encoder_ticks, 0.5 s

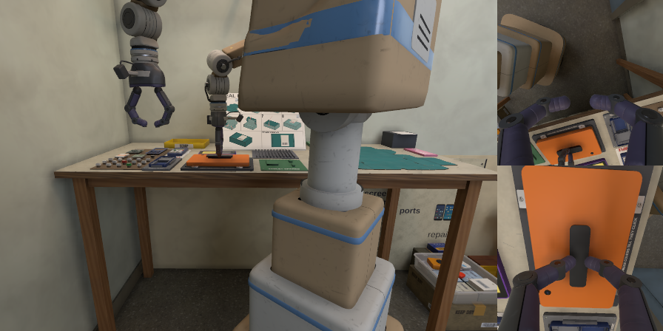R joints 93 -3 -125 55 -61 21 23, 469 -124 845, -1 0 -100, -64 76 0, 11, tips 0 -14 143, 0 14 144. L joints 111 17 -114 97 -70 17 12, 402 171 962, 0 0 -100, 92 39 0, 23, tips 0 20 130, 0 -20 130. Torso joints 522. Base. Camera -186 500 1029, 62 -74 -25, -77 -64 1
3102,2013,629,2678,1351,2283,2310,11,0,-14,143,0,14,144,3312,2239,752,3148,1251,2241,2180,23,0,20,130,0,-20,130,522,0,0,2048

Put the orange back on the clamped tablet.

3230,2169,719,2996,1283,2224,2420,61,0,-39,146,0,38,146,3315,2242,754,3158,1250,2239,2187,23,0,20,130,0,-19,130,522,0,0,2048
